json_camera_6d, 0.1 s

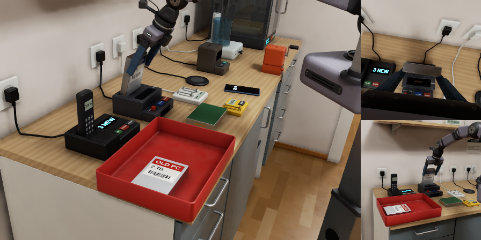R -140 -184 1256, -48 67 57, 41 -40 82, 102. Camera 589, 6 -89 -46
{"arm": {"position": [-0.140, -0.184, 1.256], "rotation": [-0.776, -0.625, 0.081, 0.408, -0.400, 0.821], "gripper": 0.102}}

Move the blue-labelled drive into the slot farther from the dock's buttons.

{"arm": {"position": [-0.136, -0.185, 1.252], "rotation": [-0.795, -0.598, 0.100, 0.408, -0.406, 0.818], "gripper": 0.088}}
